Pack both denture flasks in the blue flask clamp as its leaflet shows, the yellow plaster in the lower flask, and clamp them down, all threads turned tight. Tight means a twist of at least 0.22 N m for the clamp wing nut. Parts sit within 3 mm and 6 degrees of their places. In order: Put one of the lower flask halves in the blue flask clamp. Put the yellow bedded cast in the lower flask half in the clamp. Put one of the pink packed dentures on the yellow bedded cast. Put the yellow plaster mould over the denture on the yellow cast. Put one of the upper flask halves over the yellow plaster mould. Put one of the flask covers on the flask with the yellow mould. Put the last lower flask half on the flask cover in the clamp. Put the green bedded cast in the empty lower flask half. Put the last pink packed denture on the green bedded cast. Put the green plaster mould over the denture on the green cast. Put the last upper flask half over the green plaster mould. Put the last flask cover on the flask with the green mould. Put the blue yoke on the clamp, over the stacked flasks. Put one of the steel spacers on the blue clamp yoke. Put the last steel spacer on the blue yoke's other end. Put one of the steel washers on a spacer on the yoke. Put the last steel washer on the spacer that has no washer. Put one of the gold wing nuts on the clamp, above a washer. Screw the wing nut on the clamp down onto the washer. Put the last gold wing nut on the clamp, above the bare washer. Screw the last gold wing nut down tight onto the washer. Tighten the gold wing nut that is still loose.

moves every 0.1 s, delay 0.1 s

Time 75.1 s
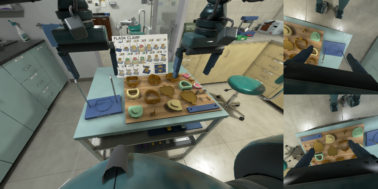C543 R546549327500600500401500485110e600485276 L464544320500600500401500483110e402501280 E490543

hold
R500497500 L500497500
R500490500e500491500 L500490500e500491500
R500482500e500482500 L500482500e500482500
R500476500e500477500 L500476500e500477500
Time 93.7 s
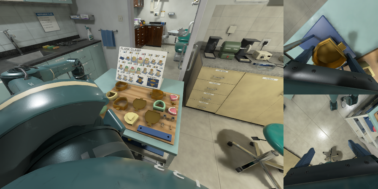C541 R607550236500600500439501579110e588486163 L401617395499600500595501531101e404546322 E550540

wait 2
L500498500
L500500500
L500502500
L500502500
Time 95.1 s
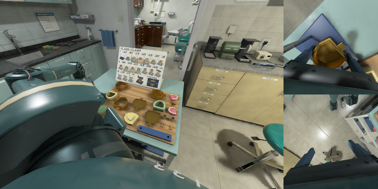C541 R607550236500600500439501579110e589486163 L401622395499600500595501532101e405548323 E550540

hold
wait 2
L500500500500500500510
hold
hold
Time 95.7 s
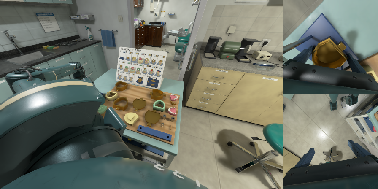C541 R607550236500600500439500579110e588486164 L401622396499600500595501532110e405548323 E550540

hold
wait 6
L499492500
L499482500
L500465500
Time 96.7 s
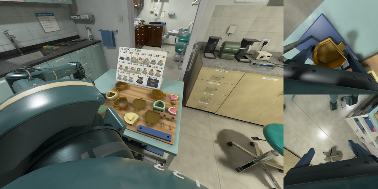C541 R607550236500600500439501579110e588486163 L400620395499600500595501532110e405548322 E550540

L501452500
L500444500e497493496
L500441500e499494499
L500440500e501491502
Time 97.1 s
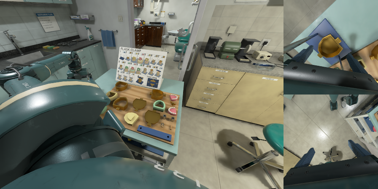C541 R607551236500600500439501579110e588486164 L400600396499600500595500532110e403545320 E550540

L503442499500502500500e503492506
L513450493500509500500e499490500
Re500498500 L525461485500516500500e494485490
L535479477499523500500e489480480
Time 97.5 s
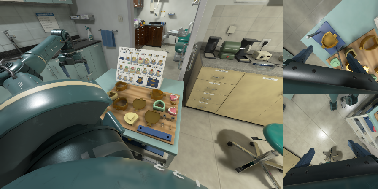C541 R607550236500600500439501579110e588486163 L404577393500600501597500524110e402540319 E550540

L543495472499527500500e488479476
L546508471499529500500e490486479
L545515471499529499500e492494482
L544520472499528499500e494500487
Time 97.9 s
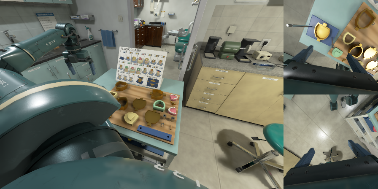C541 R607550236500600500439500579110e588486164 L421575382499600501599502485110e398533311 E550540

L544524472499528499500e496505492
L544525473499528499500
L543525473499527499500
L543525472499527499500
